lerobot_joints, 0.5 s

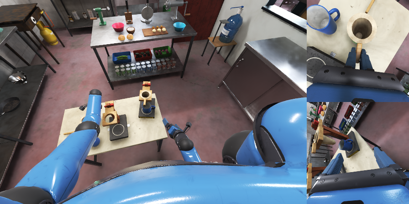R joints -3 -39 123 -1 -29 -135, 377 -199 189, 82 4 -58, -37 -73 -57, 94. L joints 4 38 39 -24 -85 -70, 600 342 122, -15 39 -91, 94 35 0, 17. Torso joints 830. Base. Camera 99 -16 943, 53 -12 -84, -22 -97 0
{"right_j1.pos": -3.4, "right_j2.pos": -38.6, "right_j3.pos": 122.7, "right_j4.pos": -0.5, "right_j5.pos": -29.4, "right_j6.pos": -134.8, "right_grip.pos": 100, "left_j1.pos": 4.0, "left_j2.pos": 38.2, "left_j3.pos": 38.7, "left_j4.pos": -23.9, "left_j5.pos": -85.0, "left_j6.pos": -69.8, "left_grip.pos": 18, "t1.pos": 830.3, "forward.pos": 0.0, "left.pos": 0.0, "turn_left.pos": 0.0}

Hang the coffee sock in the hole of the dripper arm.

{"right_j1.pos": -3.4, "right_j2.pos": -38.5, "right_j3.pos": 122.7, "right_j4.pos": -0.5, "right_j5.pos": -29.4, "right_j6.pos": -134.9, "right_grip.pos": 100, "left_j1.pos": 3.5, "left_j2.pos": 30.5, "left_j3.pos": 58.8, "left_j4.pos": -24.6, "left_j5.pos": -93.5, "left_j6.pos": -81.9, "left_grip.pos": 0, "t1.pos": 830.3, "forward.pos": 0.0, "left.pos": -0.1, "turn_left.pos": 0.0}
